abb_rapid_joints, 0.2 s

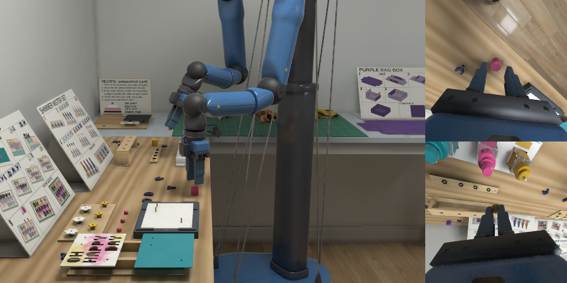R joints -33 -20 123 -16 -78 32, 385 -90 140, 50 0 -87, -2 100 -1, 13. L joints 12 7 87 0 -93 -9, 469 300 54, 0 0 -100, -6 100 0, 38. Torso joints 788. Base. Camera 1121 1676 536, -45 -86 -23, -89 46 1
T_ROB_R: MoveAbsJ [-32.7,-19.7,122.7,-15.9,-77.6,31.6], vmax, fine, tool0;
T_ROB_R: g_MoveTo 12.8;
T_ROB_L: MoveAbsJ [12.3,6.7,86.6,0.1,-93.4,-8.9], vmax, fine, tool0;
T_ROB_L: g_MoveTo 38.0;
Set_torso [787.9];
Set_base [0.0,0.0,0.0];

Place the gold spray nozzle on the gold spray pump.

T_ROB_R: MoveAbsJ [-43.7,-19.1,121.9,-19.1,-80.1,40.2], vmax, fine, tool0;
T_ROB_R: g_MoveTo 6.0;
Set_base [0.1,0.1,0.0];
